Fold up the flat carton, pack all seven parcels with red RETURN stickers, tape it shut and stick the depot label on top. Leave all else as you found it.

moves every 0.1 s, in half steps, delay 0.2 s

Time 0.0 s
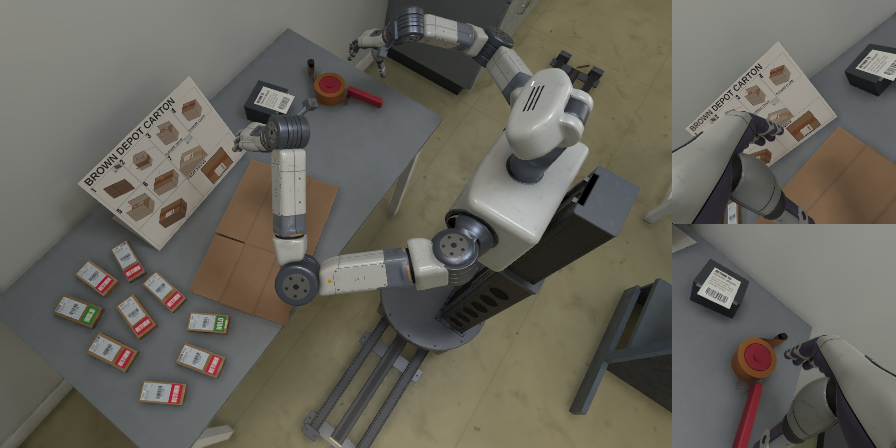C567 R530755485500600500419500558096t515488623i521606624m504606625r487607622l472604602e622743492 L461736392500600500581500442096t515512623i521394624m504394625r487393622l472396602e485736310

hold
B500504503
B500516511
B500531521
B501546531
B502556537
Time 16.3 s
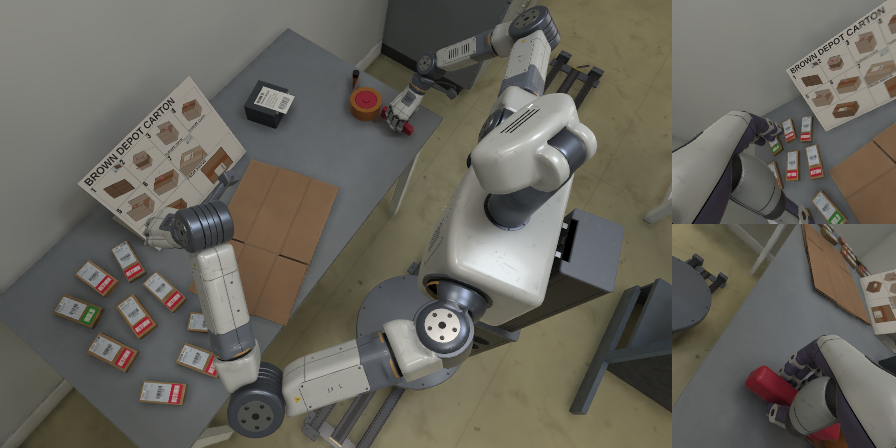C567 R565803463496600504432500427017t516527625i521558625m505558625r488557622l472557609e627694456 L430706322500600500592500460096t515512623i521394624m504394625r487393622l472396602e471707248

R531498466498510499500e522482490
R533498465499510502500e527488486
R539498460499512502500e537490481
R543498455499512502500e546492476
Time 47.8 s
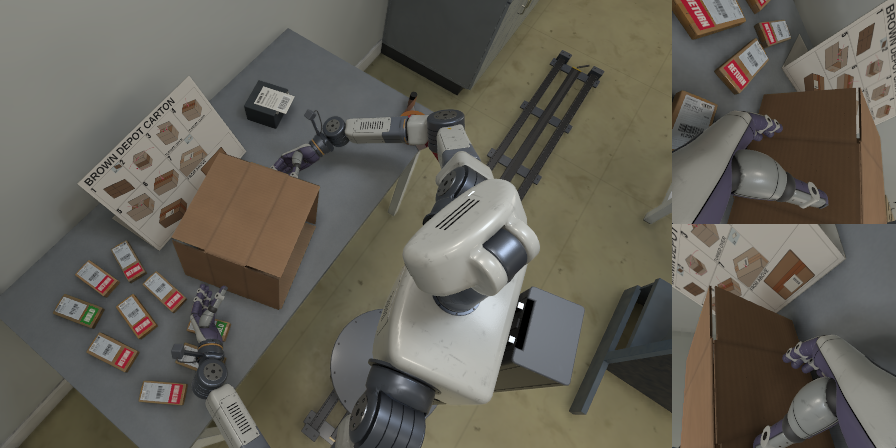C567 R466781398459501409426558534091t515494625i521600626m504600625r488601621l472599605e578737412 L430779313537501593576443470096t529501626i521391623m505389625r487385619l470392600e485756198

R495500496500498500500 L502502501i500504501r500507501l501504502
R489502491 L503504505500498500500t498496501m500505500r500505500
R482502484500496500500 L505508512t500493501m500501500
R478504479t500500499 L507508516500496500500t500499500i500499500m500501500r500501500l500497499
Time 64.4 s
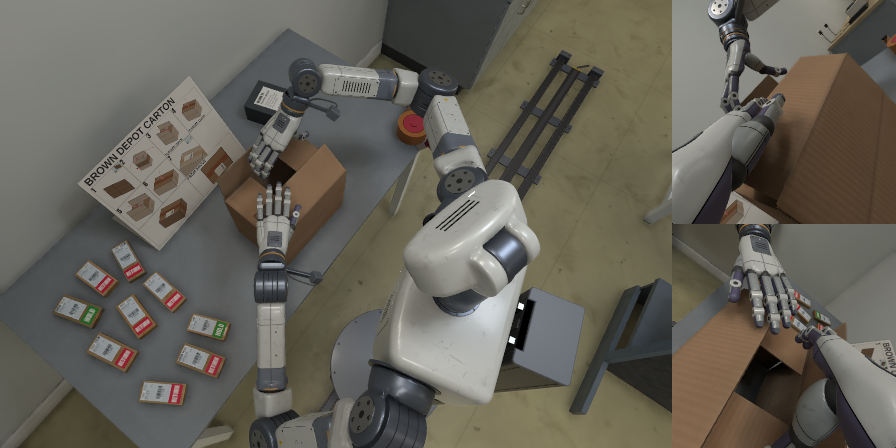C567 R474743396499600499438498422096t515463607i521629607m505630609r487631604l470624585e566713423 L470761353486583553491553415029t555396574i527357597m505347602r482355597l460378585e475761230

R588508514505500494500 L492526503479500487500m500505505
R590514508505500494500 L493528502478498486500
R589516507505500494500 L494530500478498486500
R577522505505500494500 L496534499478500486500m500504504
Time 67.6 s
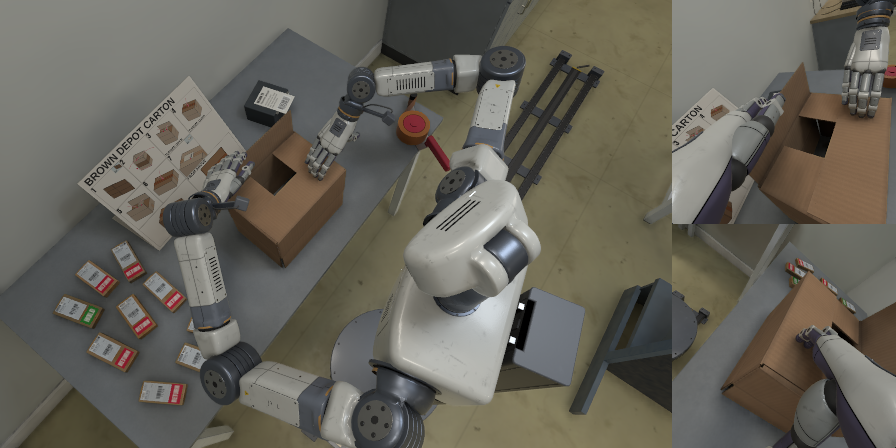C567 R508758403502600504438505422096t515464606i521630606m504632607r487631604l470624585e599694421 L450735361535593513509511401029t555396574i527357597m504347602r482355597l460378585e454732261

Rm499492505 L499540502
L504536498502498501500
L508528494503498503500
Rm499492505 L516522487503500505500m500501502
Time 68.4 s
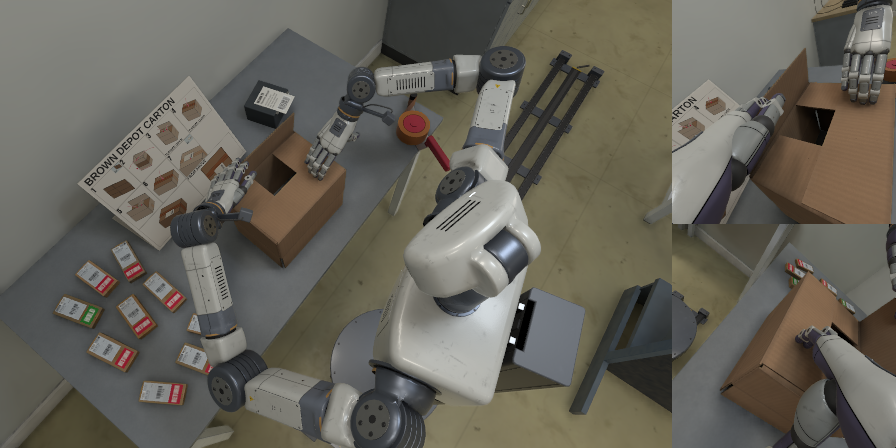C567 R508758403502600504438504422096t515464606i521629607m505631608r487631604l470624585e599694421 L452745360532593517509515402032t555396574i527357597m504342596r482355597l460378585e456738258

Rm497491505 L533540473508502512500m500505507
L532546475510500516500m500508510
L529550478510500516500m500509511
Rm497491505 L525554480509502518500m500508509r500501501
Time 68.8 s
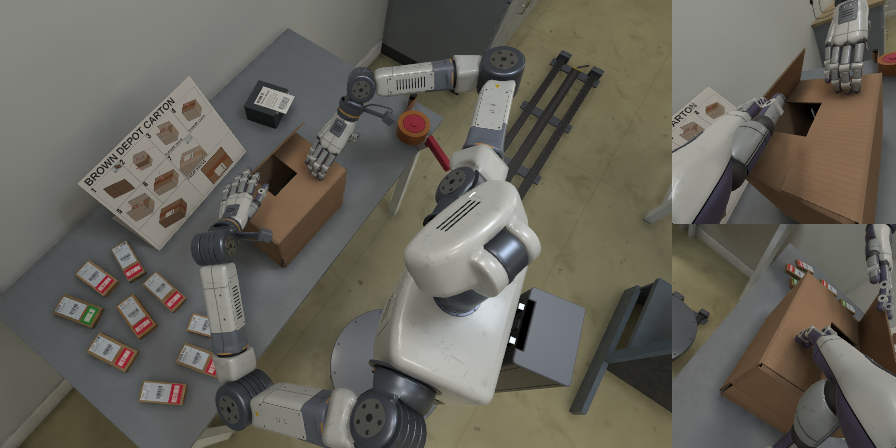C567 R508758403502600504438504422096t515464606i521629607m505631608r487631604l470624585e599694421 L458750355524594524507523403032t555396574i527357597m504342595r482355597l460378585e460745249

Rm497491505 L521556481506502518500m500509510
Rm496491505 L516560485503502518500m500508510
L512564486503502518500m500508509
L508568491500502518500m501509510
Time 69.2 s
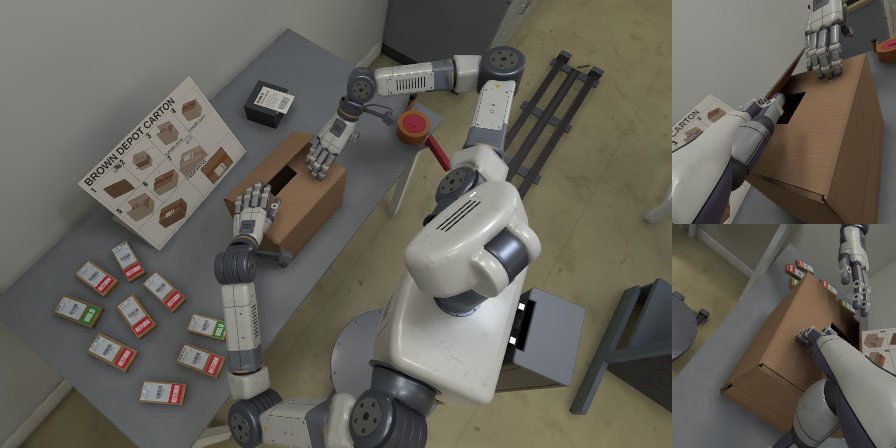C567 R508758403502600504438504421096t515464606i521629607m505631608r487631604l470624585e599694421 L463759351512594531504530405031t555396574i527357597m504344599r482355597l460378585e465753240

Rm497491505 L505572494497500516500m501509509
L501556496m501508508
L500534497496500505500m501508508r501500500
hold
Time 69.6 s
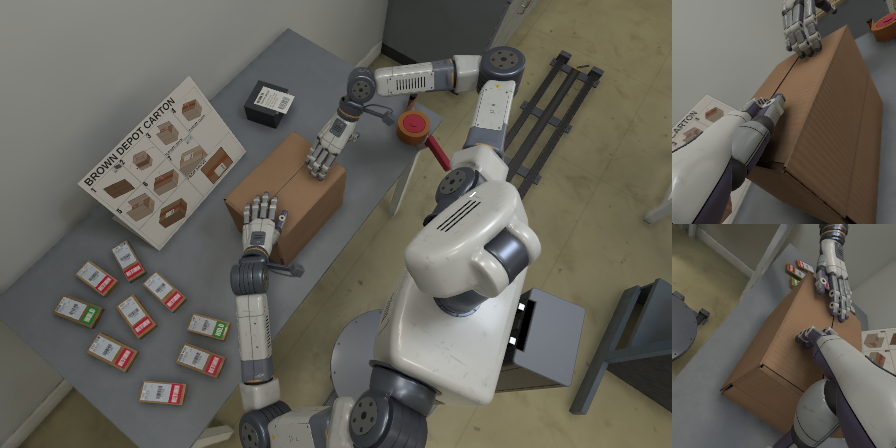C567 R508758403502600504438504421096t515464606i521629607m504631608r487631604l470624584e599694421 L464770350501594533500533406030t555396574i527356596m503345600r482355596l460378585e470757234

Li500501502m502511512
Rm498490505 Li500503504r501502503
Li500502503m502512513
Li500503504r501503504
Li500504505m503513513r501504504
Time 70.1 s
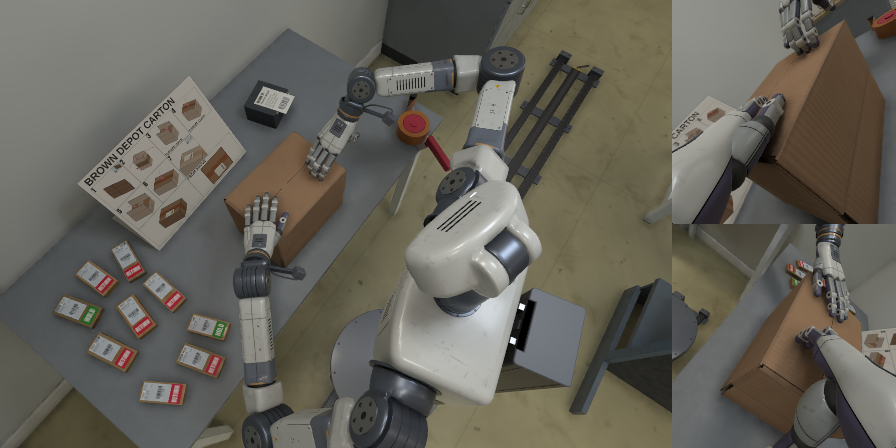C567 R508758403502600504438504421096t515464606i521629607m503630608r487631604l470624584e599694421 L464771349500594535500535406032t555396574i527355594m503344599r482353595l460378585e472758233

Lm503513513
Lm503514514r501504505
Rm499491506 Li499504505
Re496508502 Lm503514514
Re496508502
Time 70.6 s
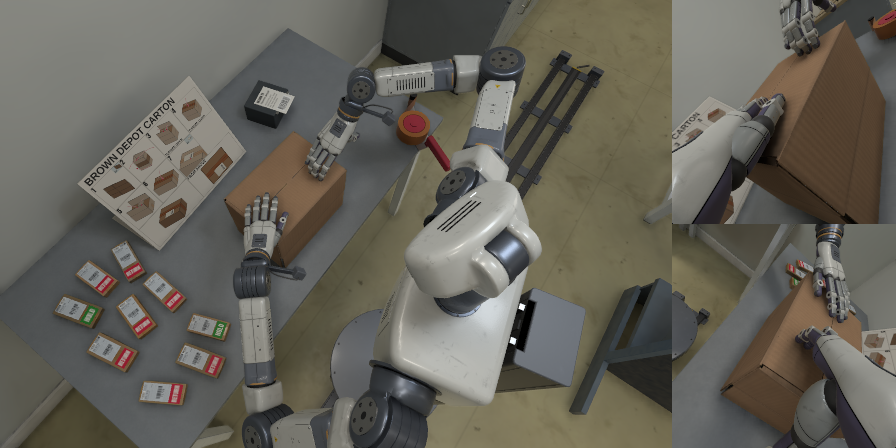C567 R508758403502600504438504421096t515464606i521629607m504630608r487631604l470624584e599694421 L464771350500594535499535406031t555396574i527355595m504345600r482354596l460378585e472758233

Re494506500 Li499504505m503514514r501503504
Re498524499 Le496494505
Rm498490505e500536497 Li499505505m503515514r501502502
Re504546495 Li499507507r501503503
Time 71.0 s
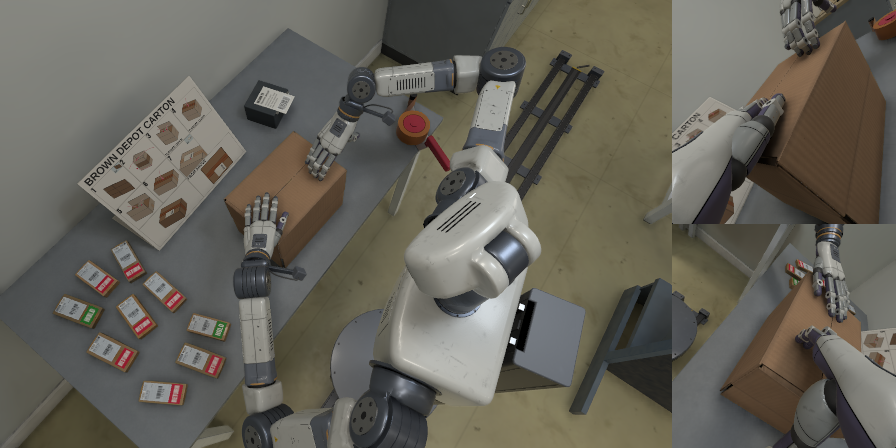C567 R508758403502600504438504422096t515464606i521629607m504631608r487631604l470624584e599694421 L464771350500594535499535406031t555396574i527356596m504346601r482354597l460378585e472759233

R503510508e505552494 Li499506506
R505500510m497493503e509550492 Li499503502r501502502
R505484510502502494500m497493504
R510470513498498493500m498494503 Li499502502r501501501
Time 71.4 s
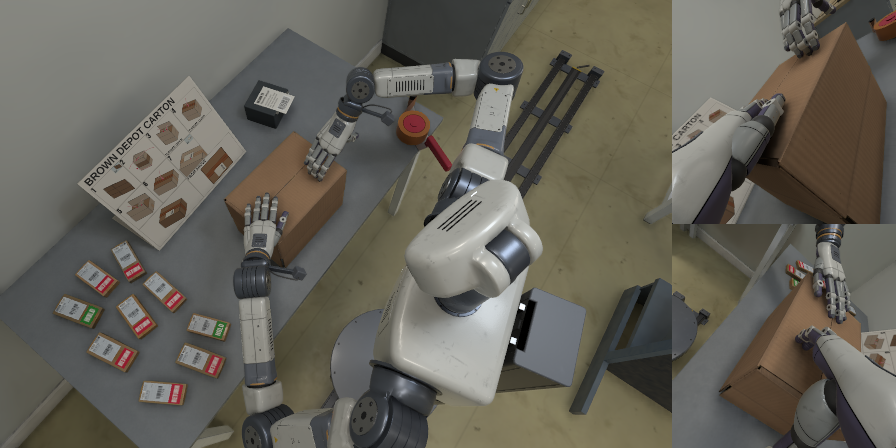C567 R508758403502600504439504421096t515464606i521629607m505629609r487631604l470624584e599699421 L464770350499593536499536407029t555396574i527357598m504347602r482356599l460378585e472758233

R516462521488494492500m501502499e500502500 Li499504504
R536478541472490489500m502507496e502536494 Li498504504m502513512r500501500
R556504561455488488500m502507496 Li498504504r500501500
R578530575448490487500 Li498504504m502512512r500501499
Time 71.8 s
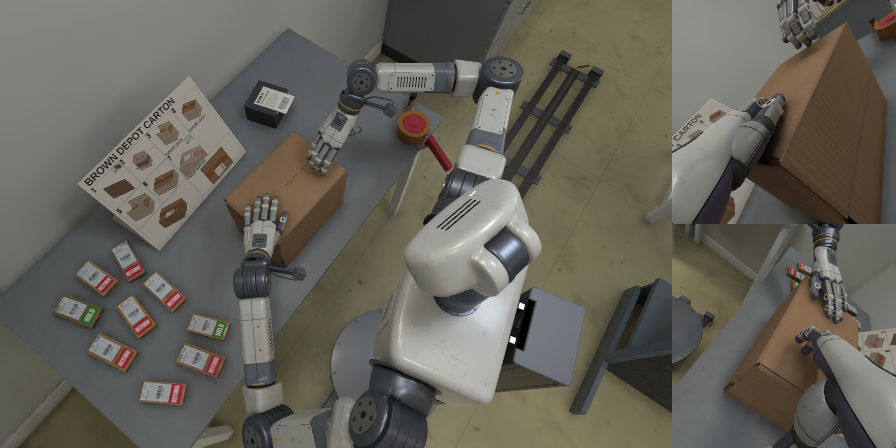C567 R510753405505600501440504420096t515464606i521629607m502623612r487631604l470624584e599701420 L464770350499593536499536407029t555396574i527357597m505347603r483356599l460378585e472758232

R590544577450496491500e505522494 Lr500500498
R601556570457504492500m500501500e520512488 Lr499499497
R603560564468512494500m500501500e524512487 Li497504505m502512511r499498496
R605566555481518492500 Lm501511511r499497494
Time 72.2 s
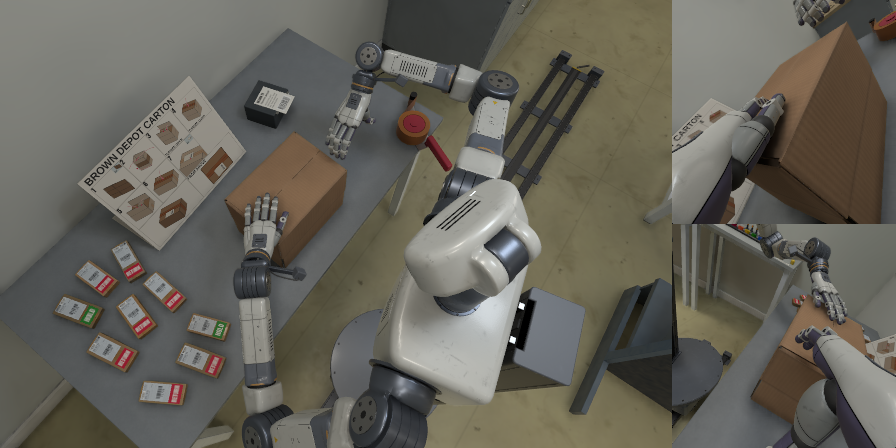C567 R524756417512595471444482419096t515464606i521629607m504630608r487631604l470624584e600710418 L464770350499593536499536407029t555396574i527357597m505347603r483356599l460378585e472758232

R605568550489522491500 Lm501511511r499497494
R607568544498524493500 Li498502503m502512511r499496493
R608568542504524495500 Lm502512511r499496492
R609564538510524501500 Lr499496493
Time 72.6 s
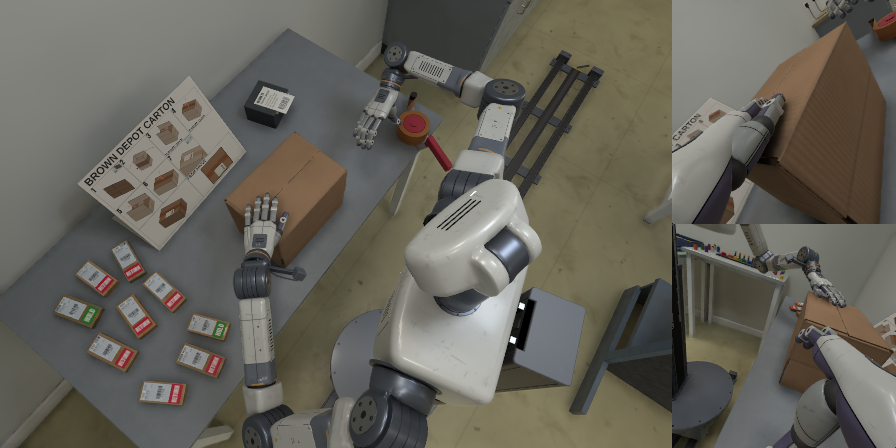C567 R544768427511588454435472430096t515464606i521629607m504630608r487631604l470624584e606713415 L464771350499593536499536407030t555396574i527357597m504346602r482355597l460378585e472758232

R613564534515524507500e555526455 Lm502513513r500498496
R617562526518526516500e560528446 Lr500500499
R617562521520526523500e556532440 Lm502514513r500500501
R610558510522524529500e552536436 Li498504504m502514514
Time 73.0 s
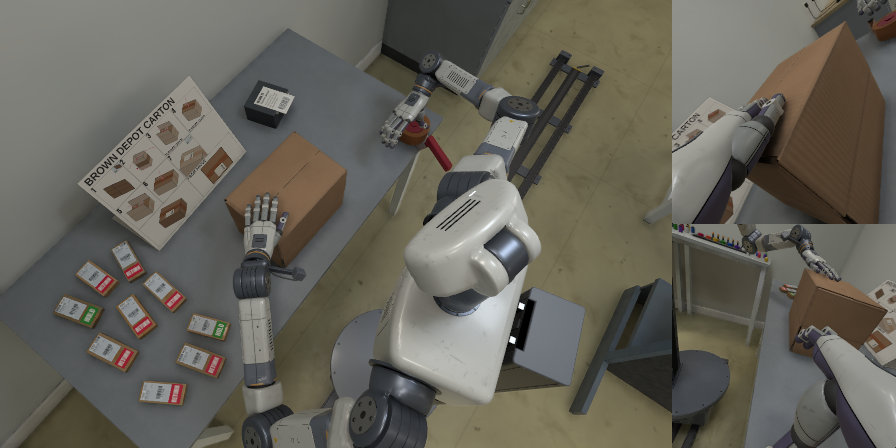C567 R566780435502590457424474440096t515464606i521629607m504630608r487631604l470624584e616719406 L464771350500593536499536407031t555396574i527356596m504346600r482352594l460378585e472758232

R598554502522522532500 Lr500501501
R580546495522518529500 Lm502514514
R560538491519514524500 Lm502515514r500502502
R531522495511508515500
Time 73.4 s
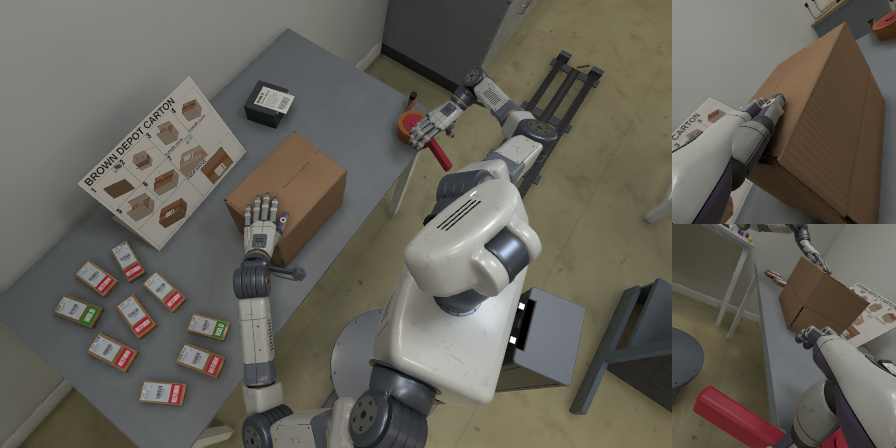C567 R587792438478593472420466450096t515464606i521629607m504630608r487631604l470624584e627726394 L464771350500593536499536407030t555396574i526356596m504346601r482353596l460378585e472758232

R510510498 Li499504504
hold
hold
Li499504505
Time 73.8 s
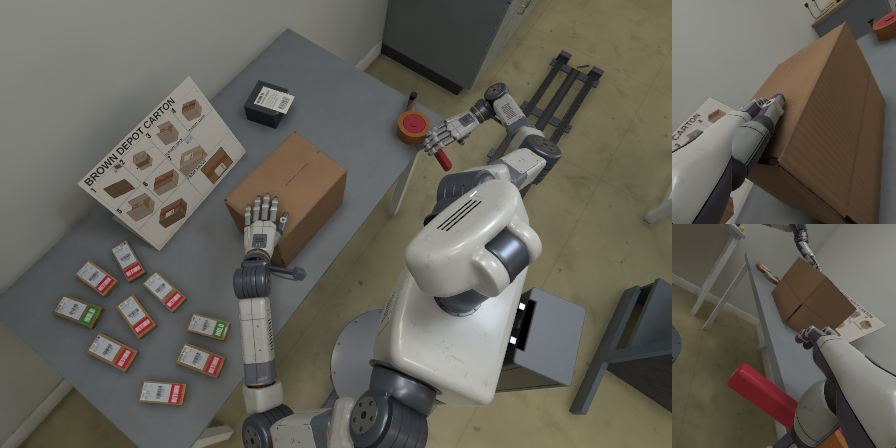C567 R595797437465592482421461452096t515464606i521629607m504630608r487631604l470624584e629730388 L464771350500593536499536407030t555396574i526356596m504346601r482354597l460378585e472758232

Lr501501502
Lm503515514
R497500503 Li499504504
hold
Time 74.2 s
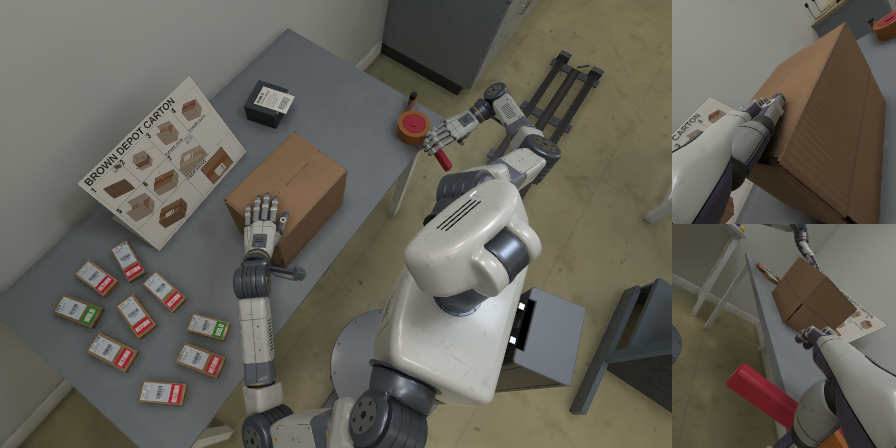C567 R595797437466592482421461452096t515464606i521629607m504630608r487631604l470624584e629730388 L464771350500593536499536407030t555396574i527356597m504346601r482354597l460378585e472758232

hold
Lm502515514
hold
Lr500501501
Rt500501501i500499501
Rt500505505i500494506m500496503r500499501 Lr499501500
Rt502512511i500489510m500490509r500493507l500498503 Lr499502500
Rt501518514i500483513m500481514r500489510l500494507 Li498503504m502515514r499501499
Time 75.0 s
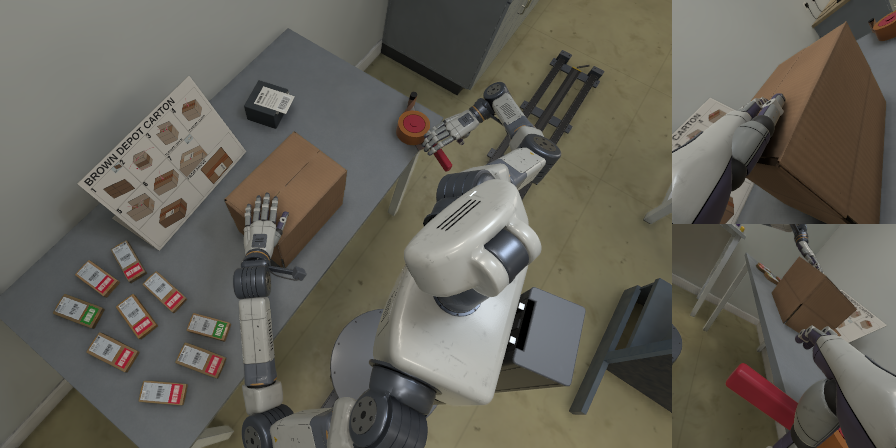C567 R595797437466592482421461452096t515464606i521629608m504630608r487631604l470624584e629730388 L464771350500593536499536407030t555396574i527357597m505347602r483355598l460378585e472758232

Rt500518511i500484510m500481513r500480514l502486514 Lr499500498
Rt501513506i500487507m500486508l502484514 Lr500502500
Rt499507503r500489506
Rr500495503 Li499503503r500500501
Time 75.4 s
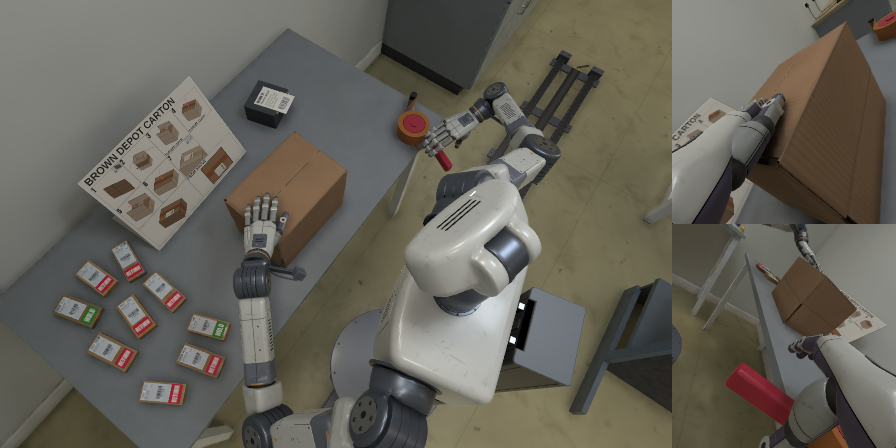C567 R595797437466592482421461452096t516481620i521613621m504613622r487619615l470618592e629730388 L464771350500593536499536407030t555396574i527356597m504346602r482355596l460378585e472758232

Rl500497502 Lr500499500
R497504500t500512501i500488501m500488500r500486501l501490506 Lr501500502
R494510498t500516501m500487500r500487500 Li498503504m502516515r501502503
R491520495t500514500i500487500m500488500r500489500l501492504 Lr501501502
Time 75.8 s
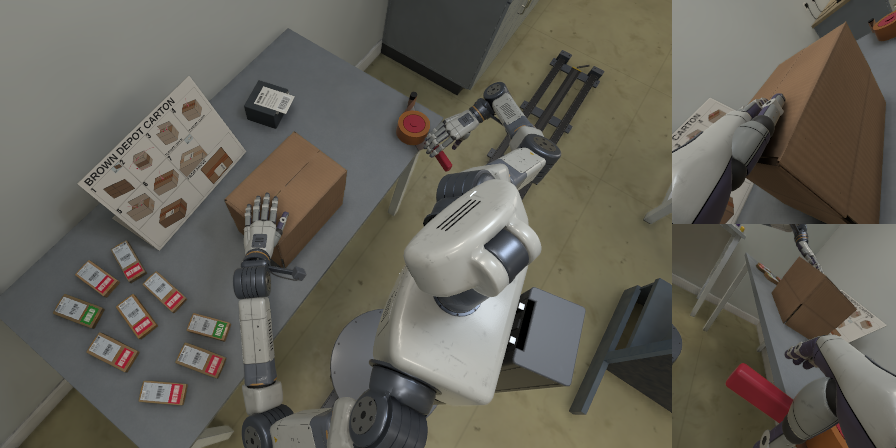C567 R595797437466592482421461452096t515488623i521606624m504607625r488608622l472606601e629730388 L464771350500593536499536407030t555396574i527356597m504346602r482355596l460378585e472758232

R487532494498502499500t500512500i500488500m500488500r500489500l500493503 Lr500501502
R484542491t500506500i500494500m500488500r500488500l500492503 Li499503503
R481546492t500506500i500494500m500495500r500495500l500490502
R482546490t500500501i500499500r500496500 Lr500500501
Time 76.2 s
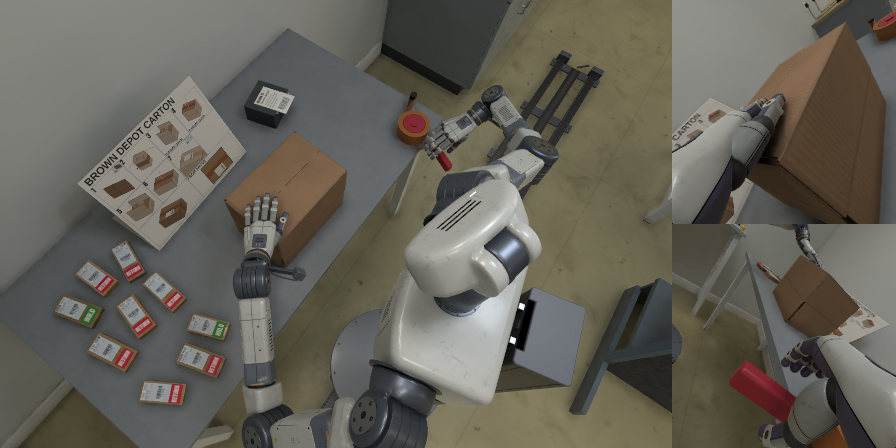C567 R593800436466592481421461452070t515505624i521590625m504591625r488592622l473595607e628732388 L464771350500593536499536407030t555396574i527356597m504346602r482355597l460378585e472758232

R482544493t500510500i500494500m500498500
R484540494500500500500t500502500i500497500 Li499504504r501502502
R485536495t501512499i500493500m500497500 Lr500501501
R488530495t500497500i501500500 Lr501504504
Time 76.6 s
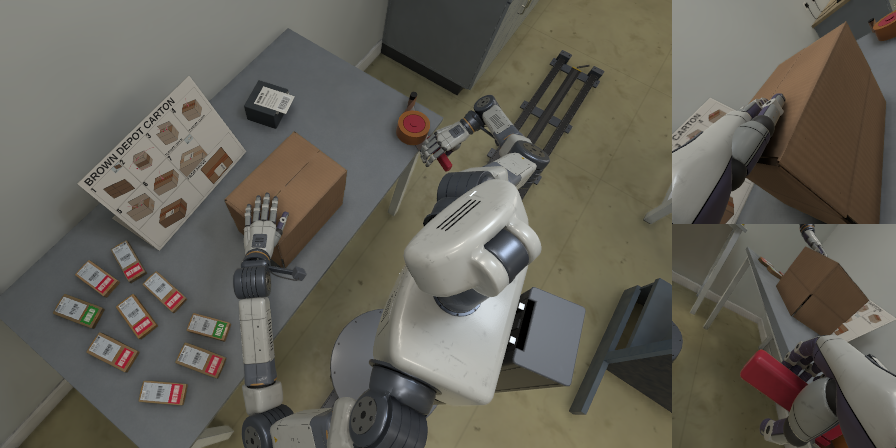C567 R590809434466592481421461453059t515510625i521584625m504585625r488584622l473585609e624737388 L464771350500593536499536407030t555396574i527356597m504346602r482355597l460378585e472758232

R491524495 Lr500500499
R493518496i500503500 Li499503503
R494512498 Lr500499498
R494506500 Lr500499498
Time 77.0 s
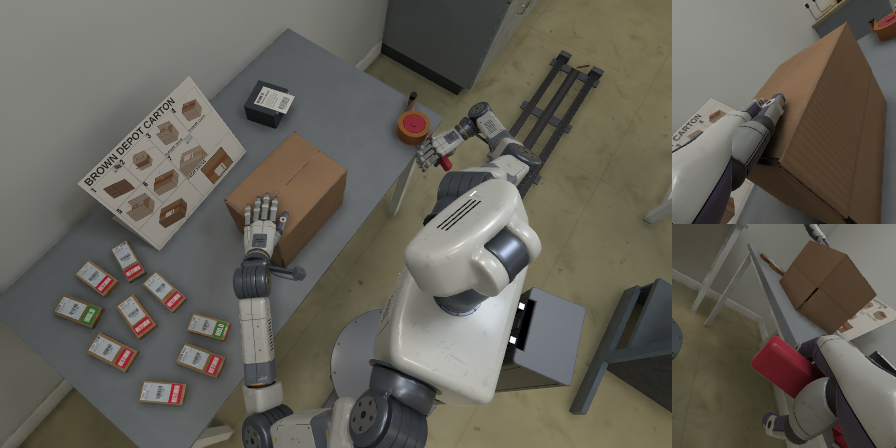C567 R588815433466592481421461453053t515514625i521581625m504582625r488583622l473585609e621740388 L464770350499593536499536407029t555396574i527357598m505347603r483356599l460378585e472758232

R497504500 Lm501515513r500500497
hold
Lr500503500
Lr500501499
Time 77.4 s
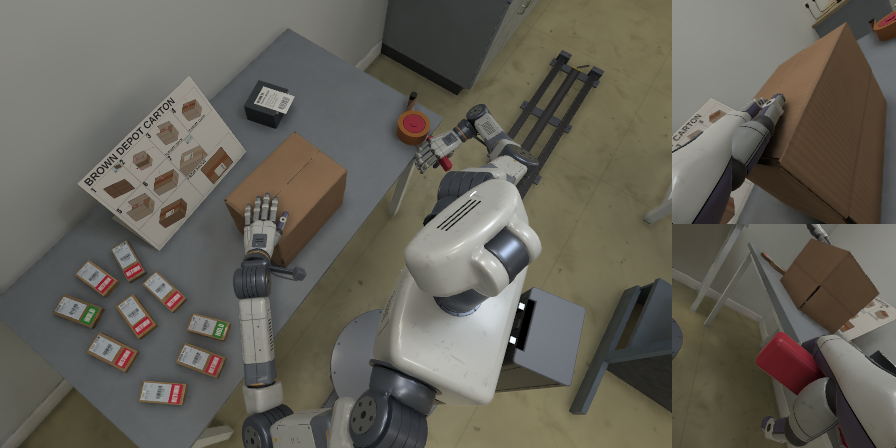C567 R587816432466592481421461453056t515512625i521582625m504582625r488583622l473585609e620741388 L464770350499593536499536407029t555396574i527357597m504347602r482355598l460378585e472758232

hold
Lr500499499
Rt516498500i500489501m500490501r500488500l499489501 Lr500500502
Ri502493502m499491502r497489501l498485501 Lr500500503
Rt515499499i502484498m500485496r499484497l499485501 Li498504504r500501503
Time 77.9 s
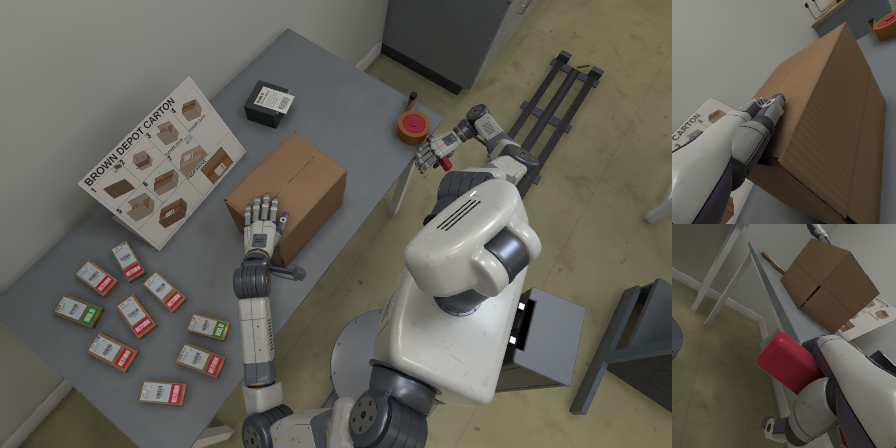C567 R587816432466592481421461453056t515512625i521582625m504582625r488583622l473585609e620741388 L464771350500593536499536407030t555396574i527357597m504347602r482356595l460378585e472758232

Rt513500498i501484497m501485495r500485496l501486499 Li498504505
Ri500484496m501485494r502485495l503486498 Lr500500501
Ri499485495m501486493r502486494l504487497
Ri499485494m500487493r502487493l504488496 Li499503504
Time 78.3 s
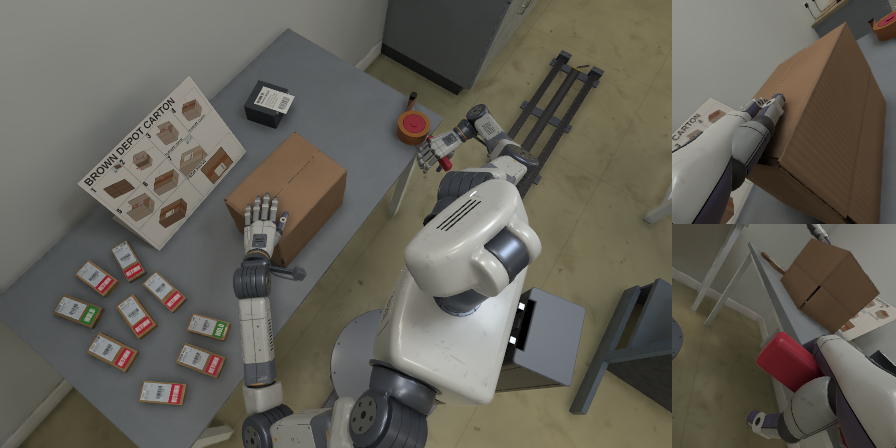C567 R587816432466592481421461453041t534510624i523565624m504566623r486565620l471567610e620741388 L464771350500593536499536407030t555396574i526357597m504347602r482355597l460378585e472758232

Ri498486493m500487492r502487492l504488495 Lm502515515r500502502
Ri498487492m500488491r501488492l504489494 Li499503503r500503503
Ri498488491m501489490r501489491l504489493 Li499505505r500502502
Ri499491492m500490489r501490490l504490493 Lm502514514r500500499
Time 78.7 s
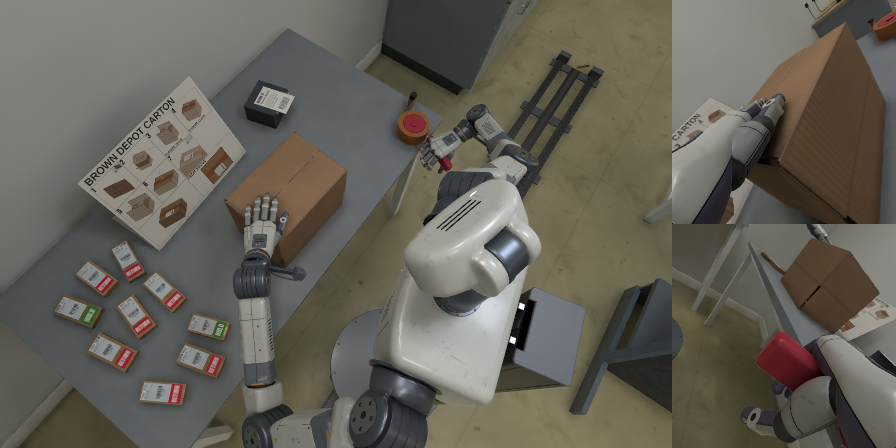C567 R587816432466592481421461453022t540510623i521546618m505549614r489547612l476550605e620741388 L464771350500593536499536407030t555396574i526356597m504347602r482355597l460378585e472758232

Ri499494494m500491489r501490490l505491492 Li499503503m502516514r500500499
Ri500496495m500492489r501491489l506492491 Lm502516515r500501500
Rt499516501i500500497m501498494r501497493l501501498 Lr500500501
Rt498521501i500499496m500495489r501493489l504496494 Lm502514513r500501501
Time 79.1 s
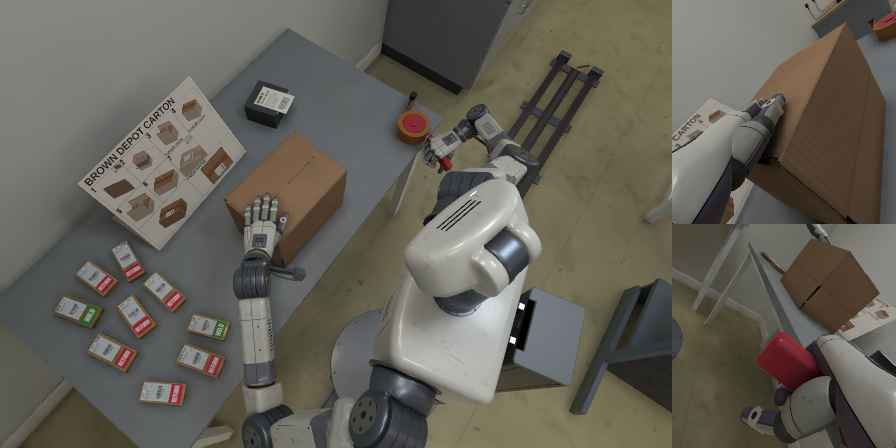C567 R587816432466592481421461453009t540510623i519534607m505535601r490534600l480537597e620741388 L464770350500593536499536407030t555396574i526357597m504346602r482355597l460378585e472758232

Rt498519500i500498495m500496490r501494488l504495492 Li500503503m502515514r500500501
Ri500498495m500496491r501494489l504494491
Ri500498495m500500493r500498492l503497493 Lm502514513
Rt502503499i499499496m500501495r500500494l503499495 Li499503504r500499499
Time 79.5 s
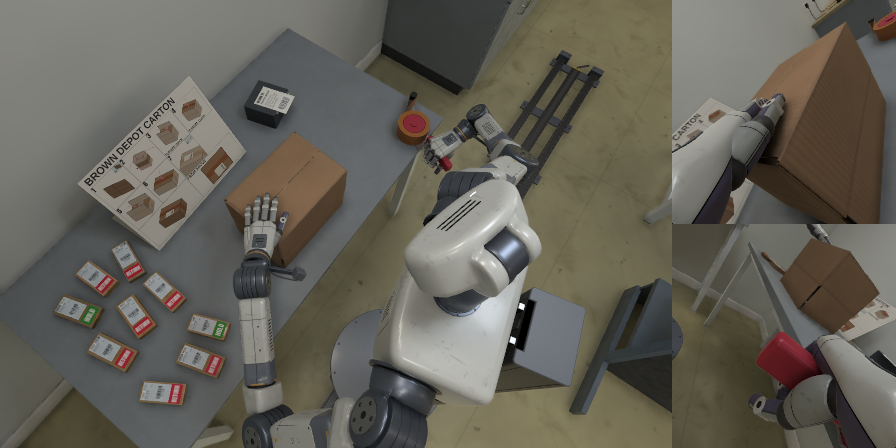C567 R587816432466592481421461453000t538528624i519532602m505528588r492525587l482530589e620741388 L464771350500593536499536407030t555396574i527357597m504346602r482355597l460378585e472758232

Rt501502499i499499495m500502495l503499495 Lr500501500
Ri500499495m500502495r499501496l503499494 Lm501515514
Rt501501499i500500495r499502496l503499494 Lr500500499
Ri500500496m500502496r499502496l503499494 Li499503503r500501501
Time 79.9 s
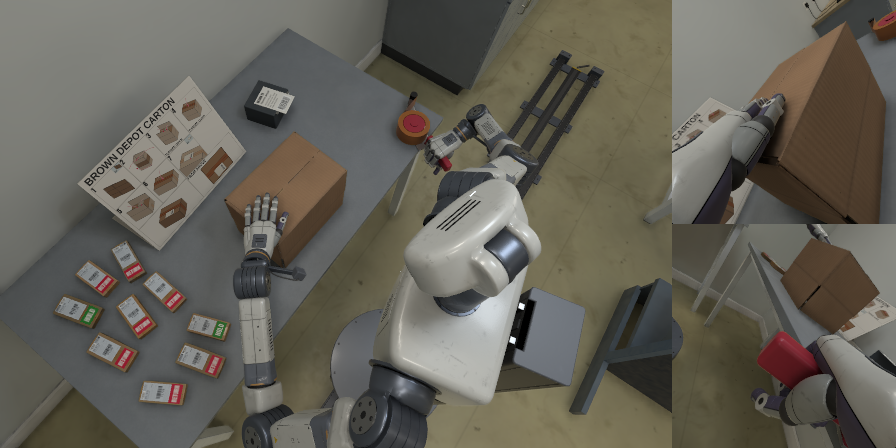C567 R587817432466592481421461453000t539532623i518530596m506529580r492524578l482527581e620741388 L464771350500593536499536407030t555396574i527356596m505346601r482354596l460378585e472758232

Ri500500496m500502496r499502496l503499494 Lm501516514
Rt501501500i500500496m500502496r499502496l503499494
Li499503504r500501502
hold
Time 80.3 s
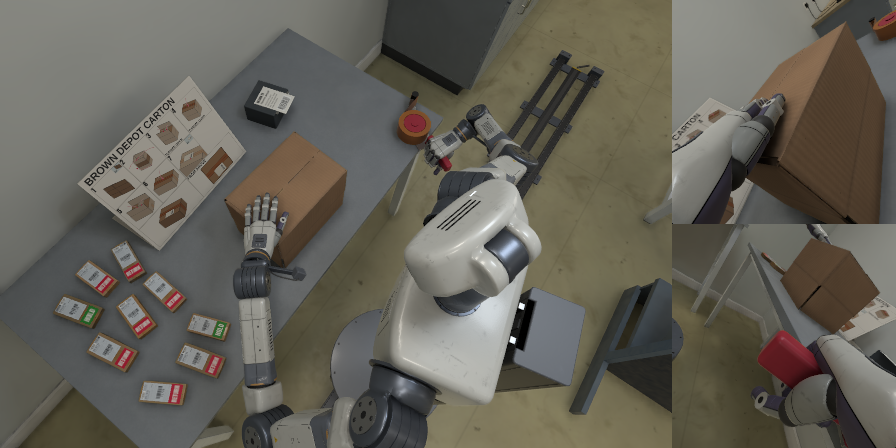C567 R587817432466592481421461453000t540533622i519529590m506530576r492525574l482527577e620741388 L464771350500593536499536407030t555396574i527356597m504346602r482355596l460378585e472758232

Rt507501499i500501496m500502496r500502496l502501496
Rt509501498i500501496 Li500502502r500501501
Rt508502498i500501496l502501497 Li500503503m501516515r500500499
Rt505502498i500501495 Li500502502r500501500
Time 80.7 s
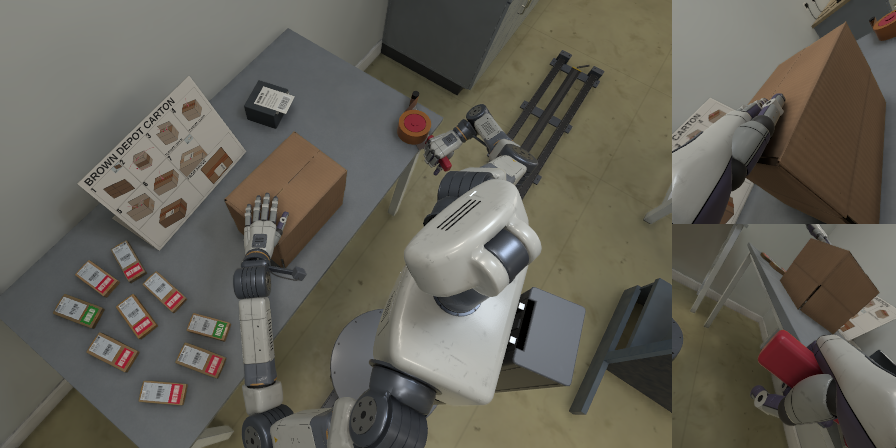C567 R587817432466592481421461453000t542534622i519530586m506531575r492526573l482527575e620741388 L464771350500593536499536407030t555396574i527356597m504347602r482355597l460378585e472758232

Rt503502498 Li499503503r500501501
Rt500502499i500501495 Lr500502502
Rt495501501i501501496 Li499504504
hold
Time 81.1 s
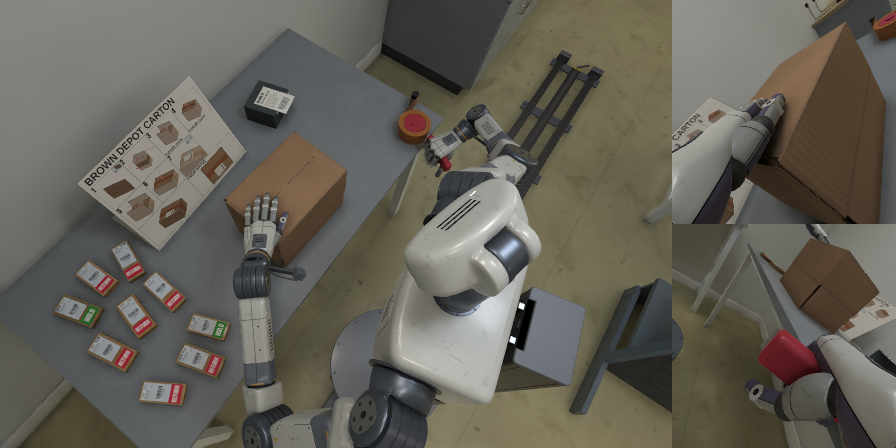C567 R587817432466592480421461453000t551536619i519531580m506531575r492527573l482528574e620741388 L464771350500593536499536407030t555396574i527356597m504346601r482355596l460378585e472758232

Lr500502503
Rt493500502i500502496
Rt486501502
Rt484502502 Lr500501502
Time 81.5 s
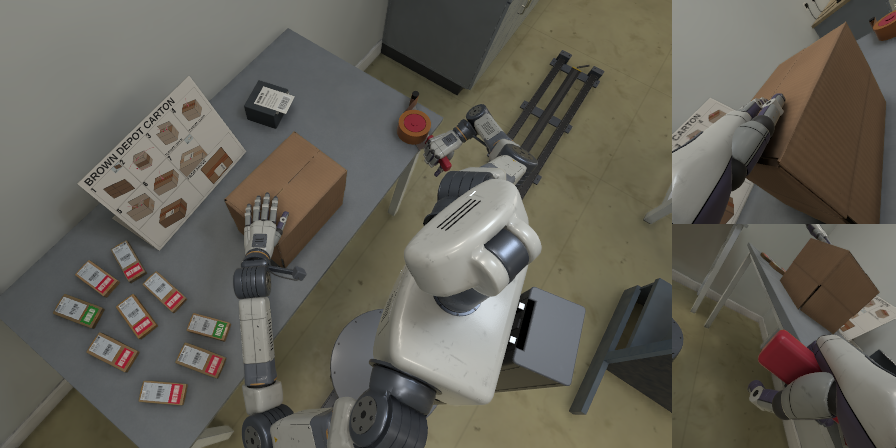C567 R587817432466592480421461453000t547536620i520532577m505531575r492527573l482528574e620741388 L464771350500593536499536407030t555396574i527357597m504347602r482355597l460378585e472758232

Rt487503501
R499496502t496503500 Li500503503r500500501
R499482502t505505498e518484497 Lr501504504
R499464502 Lr501505505
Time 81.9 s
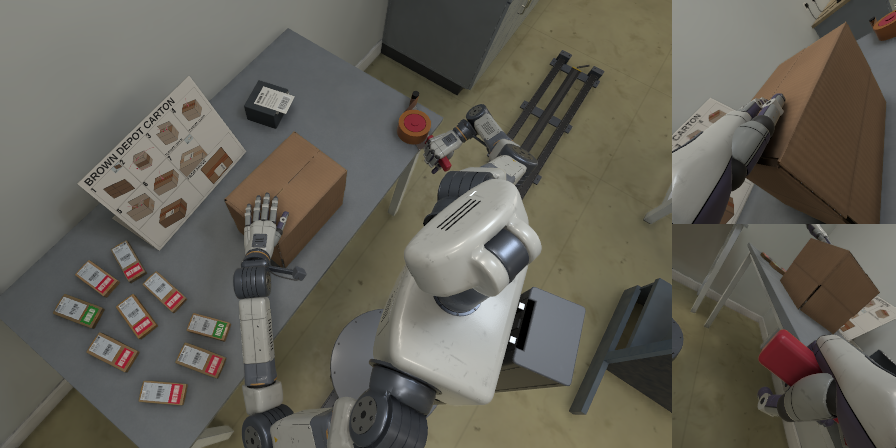C567 R587817432466592481421461453000t532536623i519534576m505531575r492527573l482528574e620741388 L464770350499593536499536407029t555396574i527357597m504347602r482355598l460378585e472758232

R496444505502504501500 Li500503504r500501500
R492428506497510503500 Lr500499498
R484422513489522504500 Lm501514513r500499498
R475422520482536506500 Li499503503r500499498
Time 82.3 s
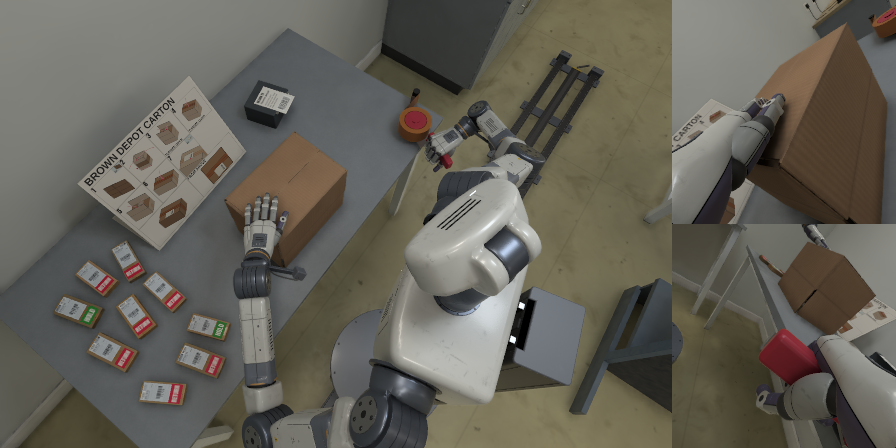C567 R587811432466592480420461454000t537538621i519534576m506532575r492527573l482528574e624738387 L464770350499593536499536407029t555396574i527357597m504348603r483357600l460378585e472758232

R463426529474550506500 Lm501514513r500499498
R452424535468560507500e527496465 Lm501514513r500500498
R445424537462566510500e519514453 Lr500500497
R442424537463570513500
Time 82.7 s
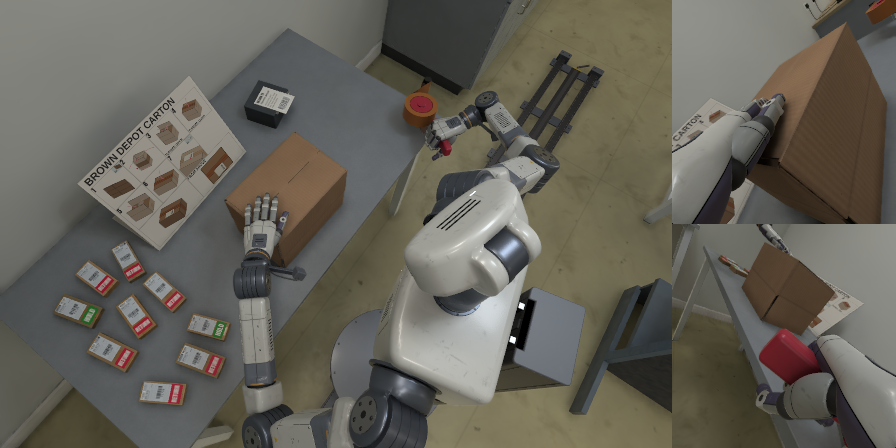C567 R582796436460588477414455478000t537538621i519534576m506532575r492527573l482528574e630735383 L464770350499593536499536407029t555396574i527357597m504347603r483356599l460378585e472758232

R440424536461570514500e512530437 Li500502503m501514513r500502500
R439422535461572514500e510530435 Lm501514513r500500498
R439422535463572516500e512522437 Lr500501502
R439424535464572517500e520502446 Lm501514513r500500501
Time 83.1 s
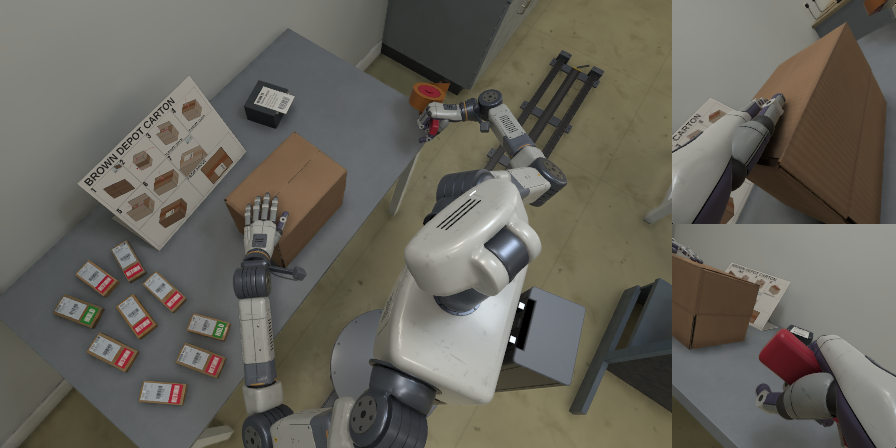C567 R571781443442578475419450531000t537538621i519534576m506532575r492527573l482528574e634737374 L464770350499593536499536407030t555396574i527356597m504347602r482356596l460378585e472758232

R442428532466570518500e520496454 Li499504504r500501503
R444434529468568520500e524482468 Lr500500502
R459452520479550516500 Li499503503
R474472512489528509500 Lr500500501
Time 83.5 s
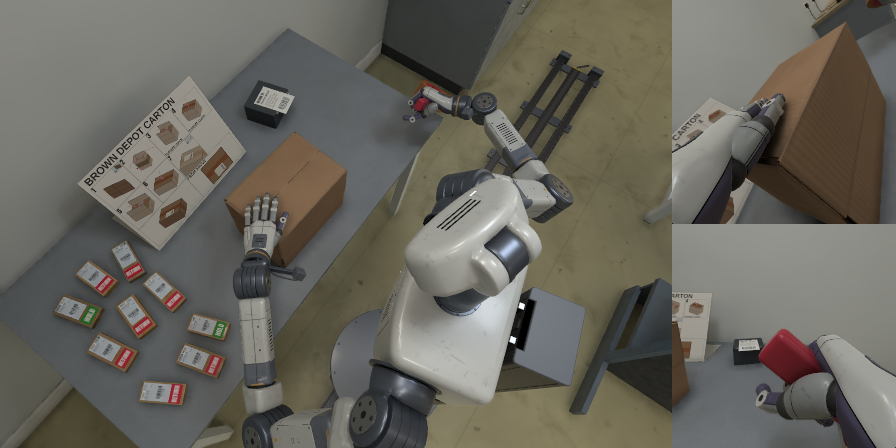C567 R559765450425565487451458576000t537538621i519534576m506532575r492527573l482528574e637739364 L464771350500593536499536407030t555396574i527356597m504346602r482355597l460378585e472758232

R487486510495516503500 Li500503503
R488488508494514500500 Lr500502502
R489488507494514500500 Lr500503503
R488488505496512502500
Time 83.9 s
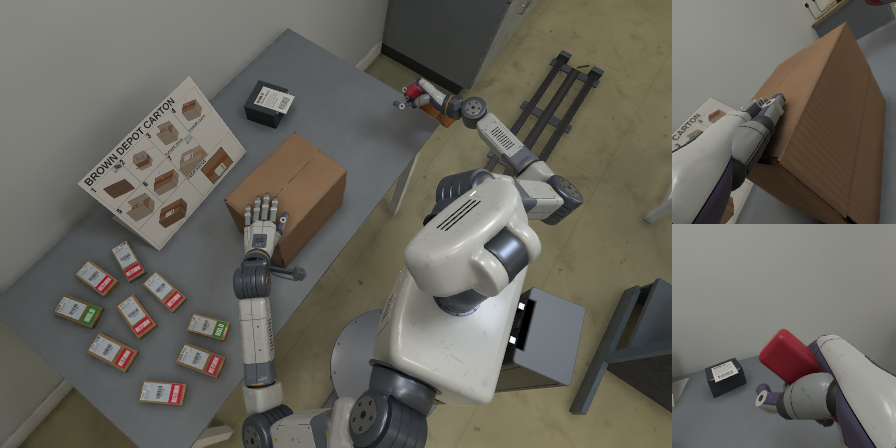C567 R552758453417556499476465591000t537538621i519534576m506532575r492527573l482528574e640735362 L464771350500593536499536407030t555396574i527356597m504346602r482354597l460378585e472758232

R489488507497512500500 Lr500501500
R489486507496512499500
R489488507496514499500e515450523
R489490507494514500500e510462519 Lr500501501
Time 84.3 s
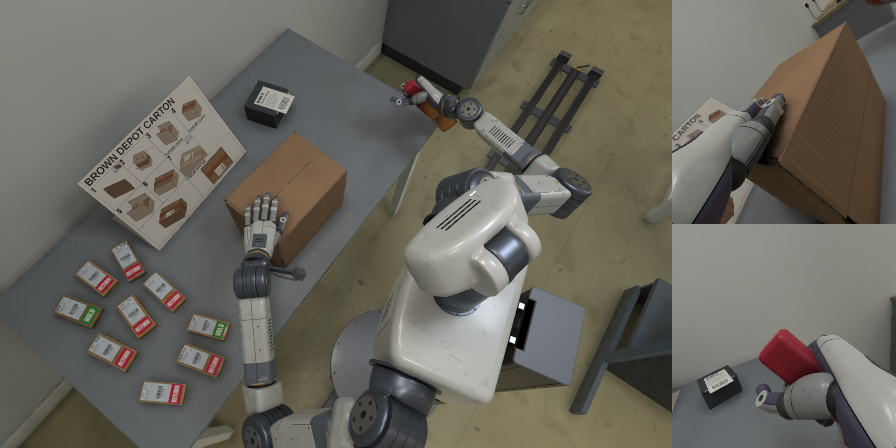C567 R550755455416554505485469594000t537538621i519534576m506532575r492527573l482528574e643729364 L464771350500593536499536407030t555396574i527357597m504346602r482355597l460378585e472758232

R486484504495512503500e500494506 Lr499500500
R486480504493512505500e475564476 Lm501515514
R488480508493516505500e451616456 Lr500500501
R491484511490518505500e439622458
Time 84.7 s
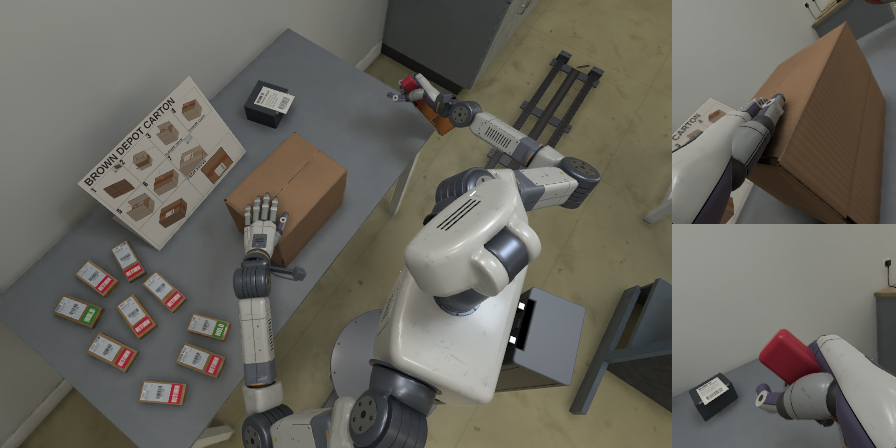C567 R548753456415552510494473596000t537538621i519534576m506532575r492527573l482528574e644723367 L464771350500593536499536407030t555396574i527356596m504346601r482355596l460378585e472758232

R487482510490518505500e443592475
R487482510490518505500e445572485 Lr500501501
R485482508490518505500
R485480508490518505500
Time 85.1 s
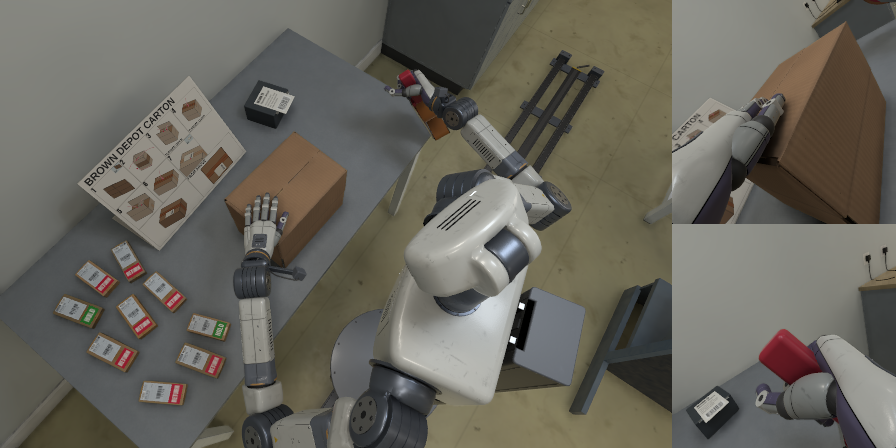C567 R546749457413547516506479597000t537538621i519534576m506532575r492527573l482528574e634744360 L464771350500593536499536407030t555396574i527356596m504346602r482354597l460378585e472758232

R474468512485526511500
R460450519476542522500 Li499503504
R449432522470556532500
R444426523467562535500 Li500503504r501501501
